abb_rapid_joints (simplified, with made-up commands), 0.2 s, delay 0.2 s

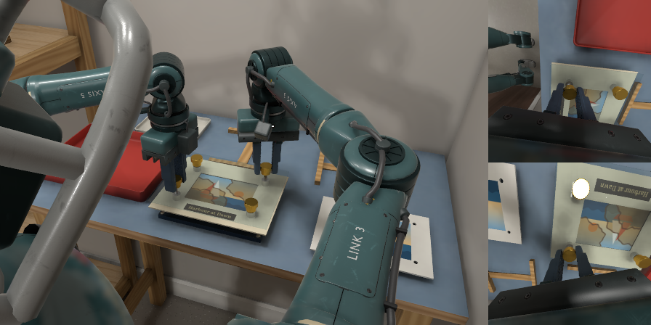R joints 96 10 -90 53 -87 94 -160, 592 -76 79, 1 -1 -100, -39 92 -1, 24. L joints 92 23 -83 86 -88 98 147, 492 72 79, -1 -1 -100, 99 -11 0, 24. Torso joints 316. Base. Camera -51 -235 546, 78 25 -57, 31 -95 2
T_ROB_R: MoveAbsJ [96.0,10.1,-90.1,53.1,-86.8,94.0,-159.7], v10, fine, tool0;
T_ROB_R: g_MoveTo 23.6;
T_ROB_L: MoveAbsJ [92.3,22.9,-83.2,86.3,-87.9,97.5,147.4], v10, fine, tool0;
T_ROB_L: g_MoveTo 24.0;
Set_torso [316.2];
Set_base [0.0,0.0,0.0];

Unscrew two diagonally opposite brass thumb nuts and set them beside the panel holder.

T_ROB_R: MoveAbsJ [96.6,12.3,-90.1,54.5,-86.2,94.7,-133.8], v60, fine, tool0;
T_ROB_R: g_MoveTo 20.6;
T_ROB_L: MoveAbsJ [92.4,24.7,-82.2,87.5,-87.7,99.0,106.1], v60, fine, tool0;
T_ROB_L: g_MoveTo 20.8;
Set_base [0.0,0.1,0.0];
